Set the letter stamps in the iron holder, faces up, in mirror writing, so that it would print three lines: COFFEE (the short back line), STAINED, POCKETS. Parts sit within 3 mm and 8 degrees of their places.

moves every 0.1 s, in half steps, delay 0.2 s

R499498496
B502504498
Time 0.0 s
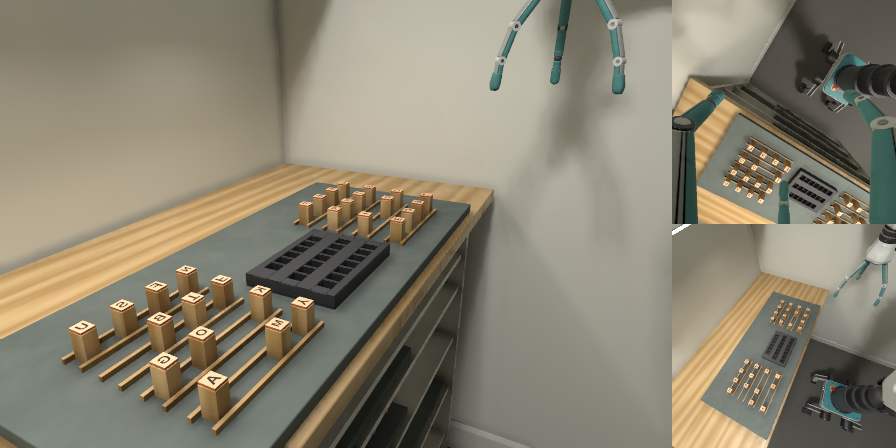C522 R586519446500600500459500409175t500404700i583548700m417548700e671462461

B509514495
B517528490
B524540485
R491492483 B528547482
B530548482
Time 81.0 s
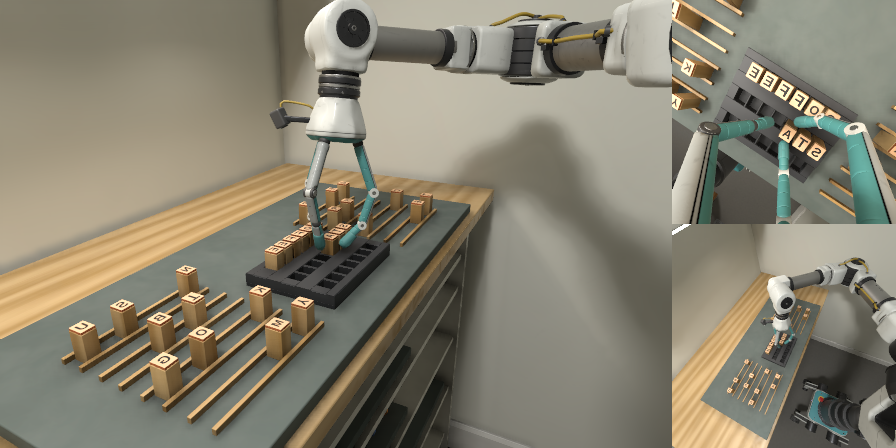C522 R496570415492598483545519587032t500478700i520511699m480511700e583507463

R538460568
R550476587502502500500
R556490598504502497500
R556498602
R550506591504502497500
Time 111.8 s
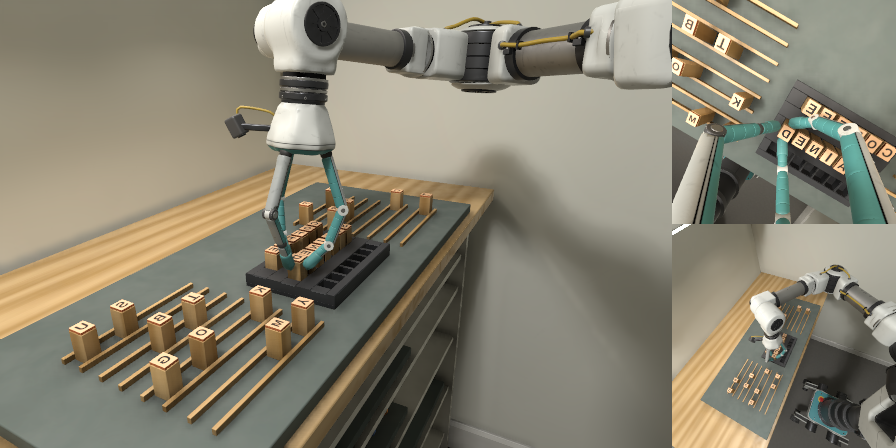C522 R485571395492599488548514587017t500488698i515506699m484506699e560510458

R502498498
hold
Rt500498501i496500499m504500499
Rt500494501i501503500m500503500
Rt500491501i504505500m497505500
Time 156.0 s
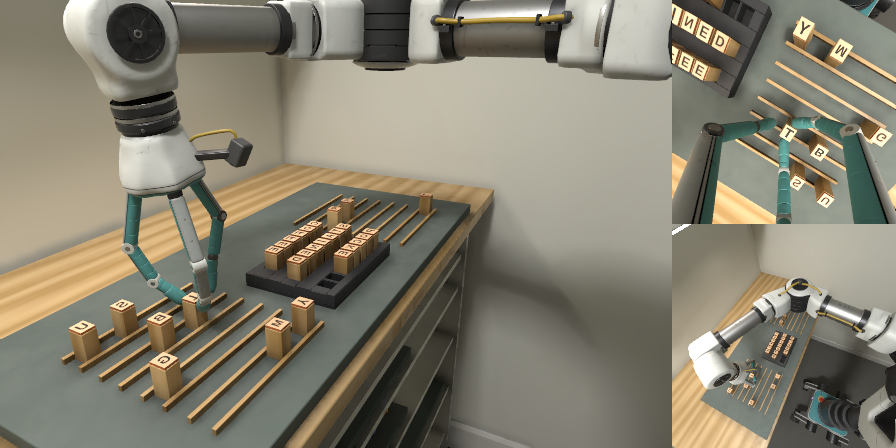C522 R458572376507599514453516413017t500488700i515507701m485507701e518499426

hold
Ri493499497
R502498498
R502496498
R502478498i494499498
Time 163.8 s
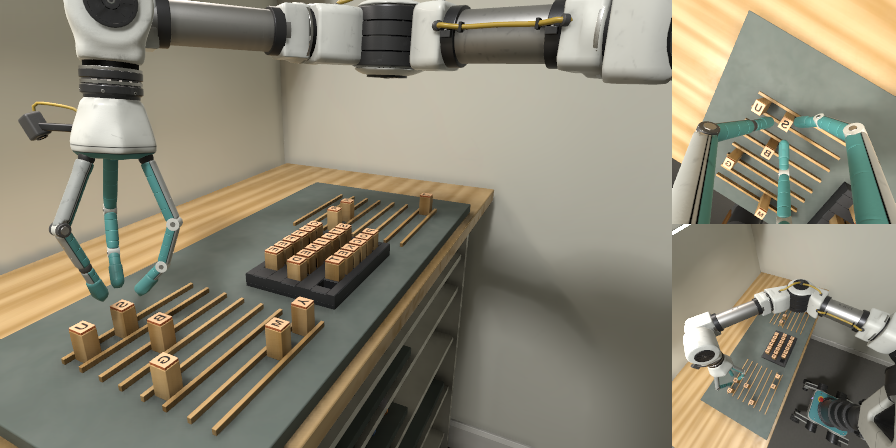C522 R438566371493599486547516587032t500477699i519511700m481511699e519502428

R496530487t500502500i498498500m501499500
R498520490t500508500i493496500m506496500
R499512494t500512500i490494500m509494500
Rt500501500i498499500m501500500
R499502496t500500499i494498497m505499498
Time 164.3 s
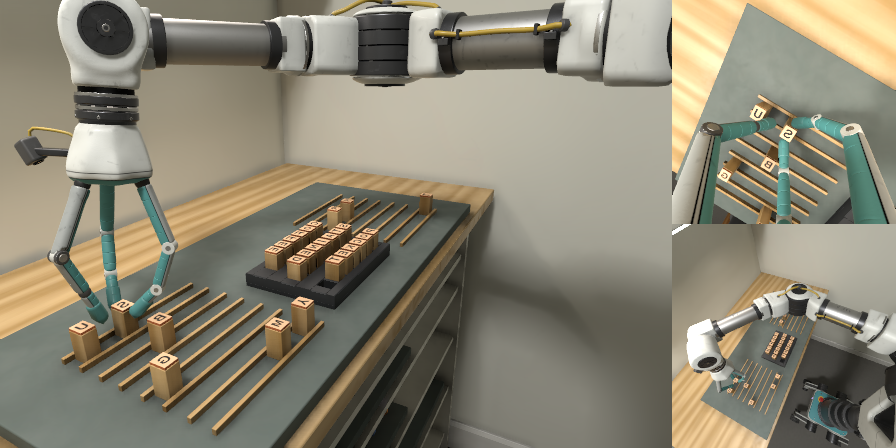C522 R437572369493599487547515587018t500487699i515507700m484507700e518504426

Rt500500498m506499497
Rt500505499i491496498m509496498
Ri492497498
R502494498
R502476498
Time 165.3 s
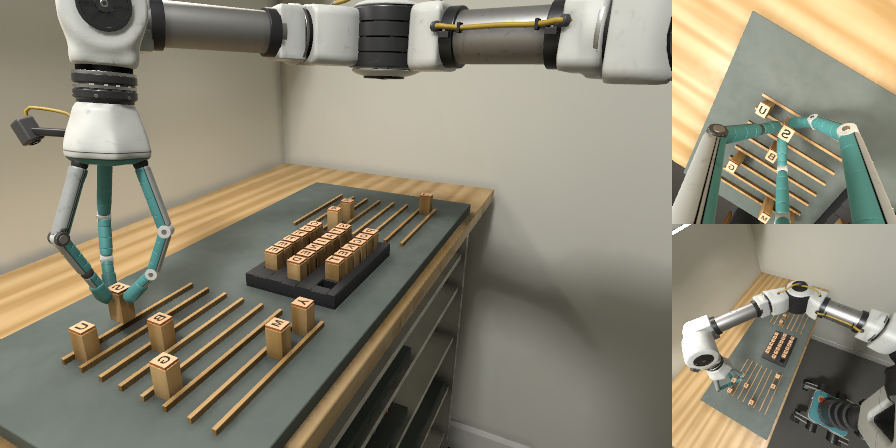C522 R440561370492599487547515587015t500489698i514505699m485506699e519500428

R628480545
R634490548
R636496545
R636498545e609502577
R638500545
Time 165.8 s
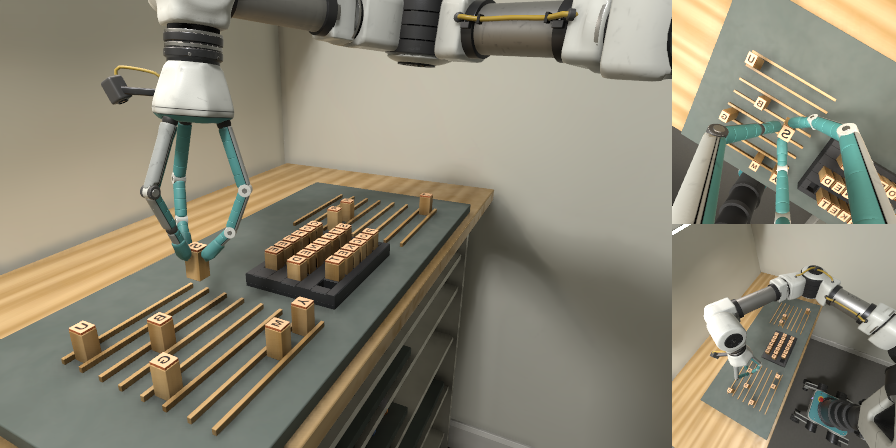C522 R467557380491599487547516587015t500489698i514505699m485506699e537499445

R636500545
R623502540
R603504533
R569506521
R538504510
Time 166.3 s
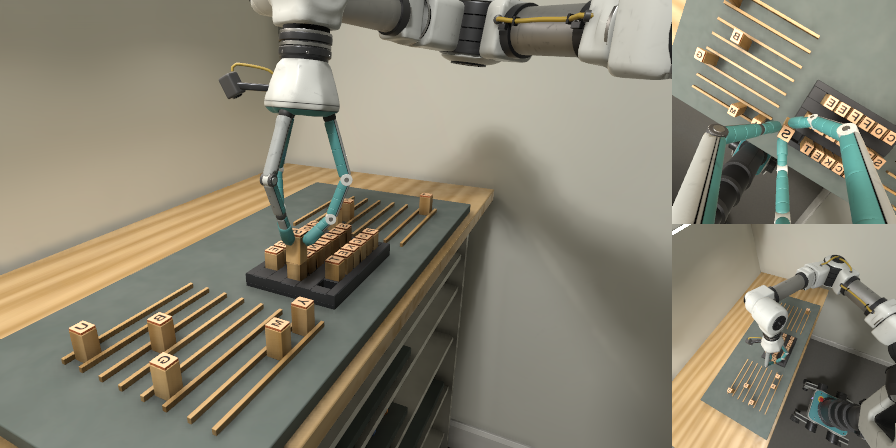C522 R491558388492599487547516587015t500489698i514505699m485506699e560499458

R513502502
hold
hold
hold
R502512498502502498500
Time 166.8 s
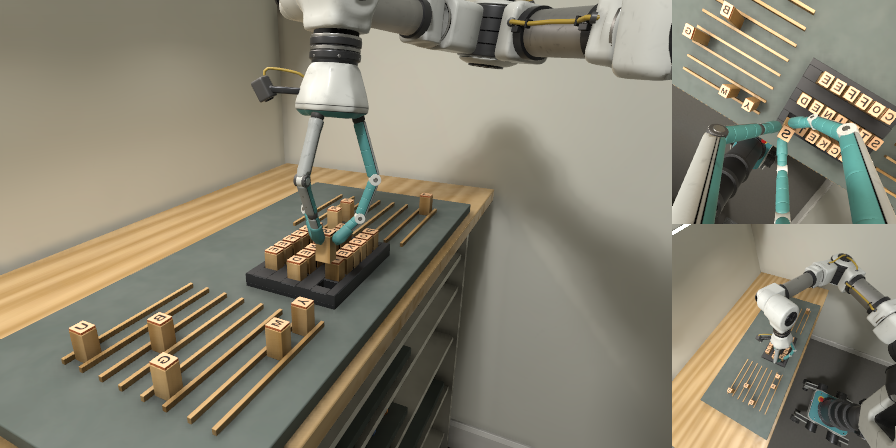C522 R495559390493599486547515587015t500489698i514505699m485506699e564500460

R502526498501504496500
R500538498
R500540498
R500532498
R502524498
R502518498
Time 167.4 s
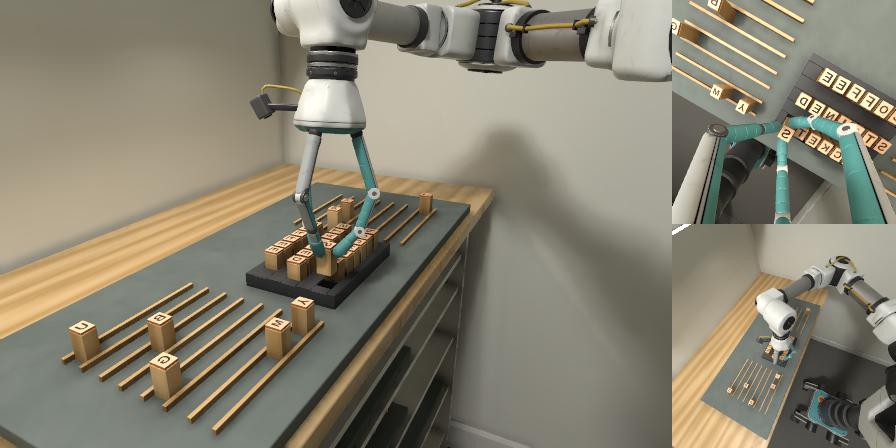C522 R495566390495599487549514586015t500489698i514505699m485506699e563503459

R502516498
R502518498
R502518498
R501514496
hold
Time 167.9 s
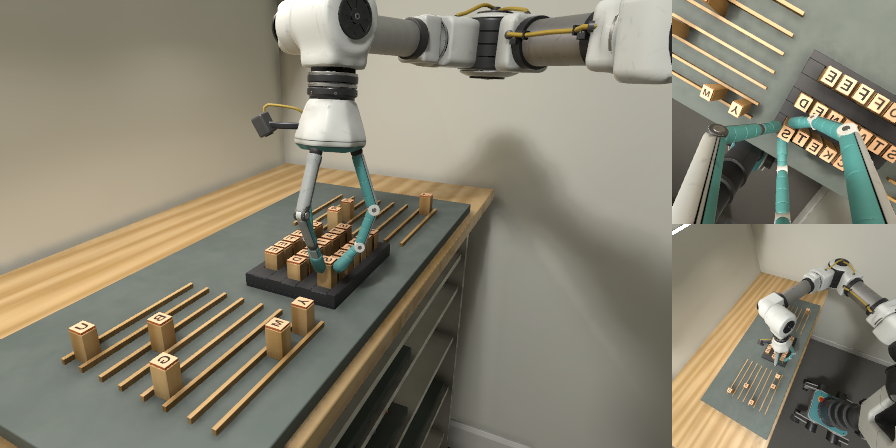C522 R496570390494599487549514586015t500489698i514505699m485506699e564505459

hold
R500498498
hold
hold
Rt500499500i493499498m507499498
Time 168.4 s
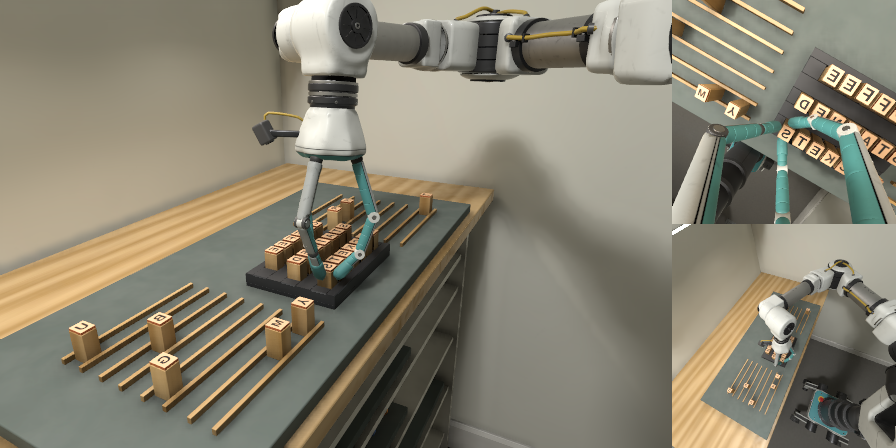C522 R495571390494599487549514586015t500489698i514505699m485506699e564506459

Rt500495501i498502499m502502499
Rt500490501i503505500m498504500
Rt500490501i505506500m496505500
Ri505505500m496504500
Ri502502500m498502500
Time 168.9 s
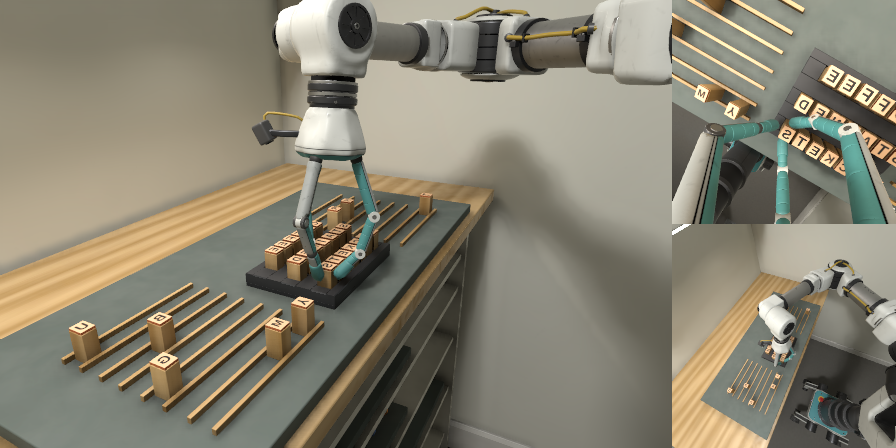C522 R495571390494599487549514586025t500481699i516509699m483509699e564506459

R501488496
R501470496
R501448496t500494500i505503500m495503500e502472502
R502430498t500488500i510506500m490506500
R502412500t500485500i514508500m486508500
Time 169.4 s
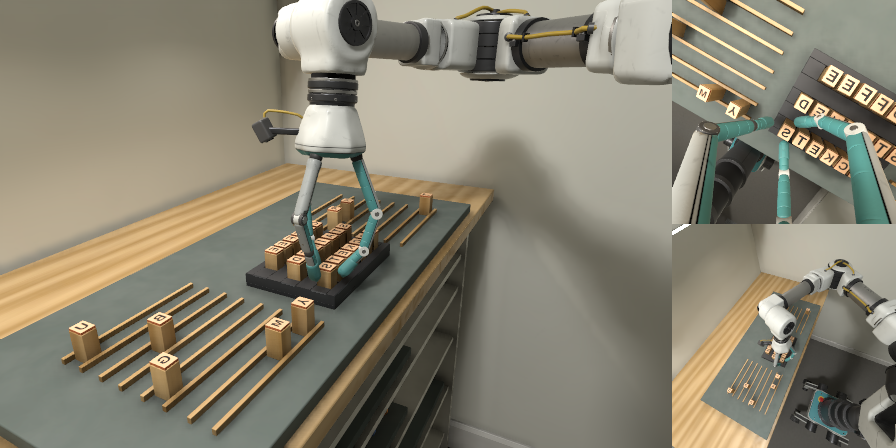C522 R496567390494599487549514586036t500475699i521512699m479512699e564504459

R504394501t500487500i512507500m488507500
R508382511i507504500m493504500
R516380522500500500500
R530394542500500502500
R544418563
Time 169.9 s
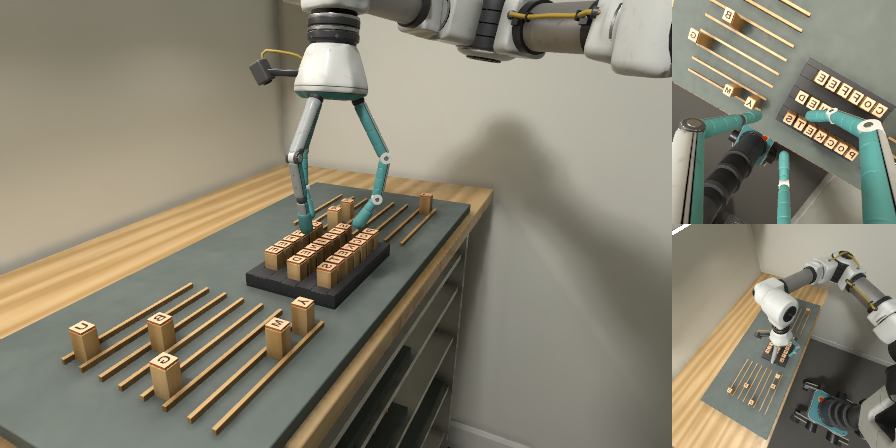C522 R496549391494599487549514586071t500458699i536521699m464521699e564494459

R555448584500500502500
R561472595e616500523
R558488591
R548496575500500500500
R533498547
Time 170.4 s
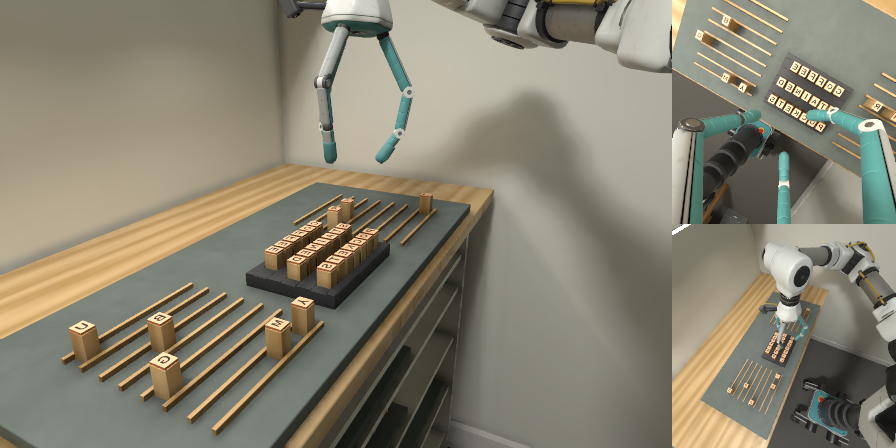C522 R506535407492599487549515586071t500458699i536521699m464521699e583491463

R516498524
hold
hold
hold
hold
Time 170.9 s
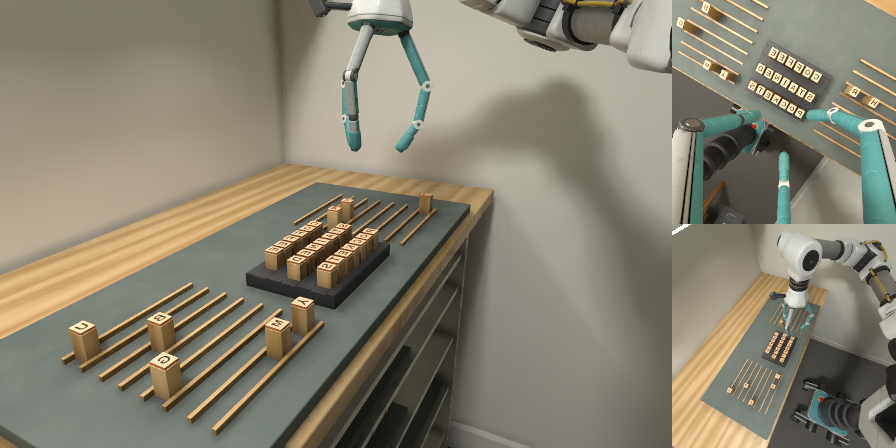C522 R511535416492599486549516586071t500458699i536521699m464521699e590492464

hold
hold
hold
hold
hold
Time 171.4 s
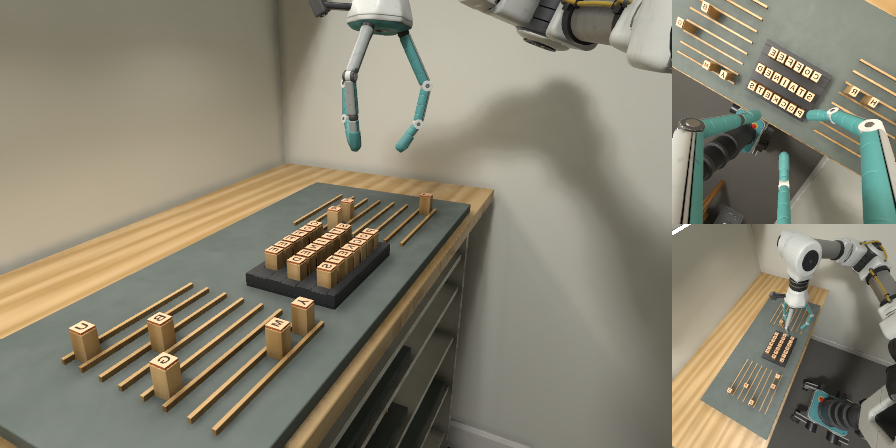C522 R511535416493599487549515586071t500458699i536521699m464521699e590492464

hold
hold
hold
hold
hold
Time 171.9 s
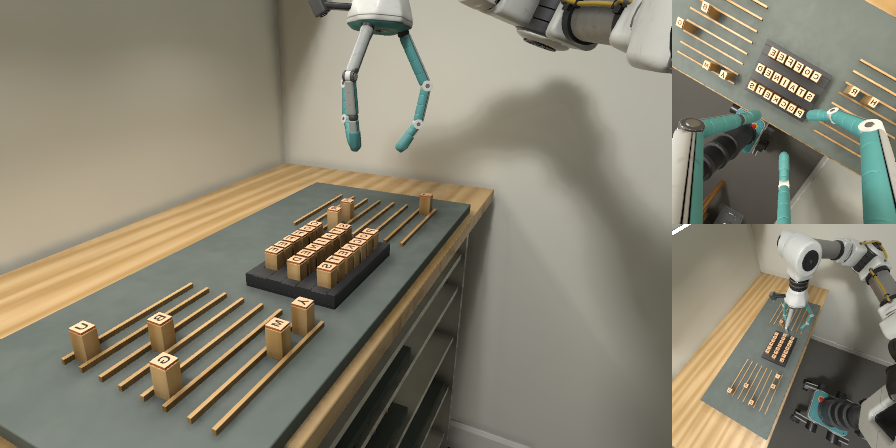C522 R511535416493599487549515586071t500458699i536521699m464521699e590492464

done
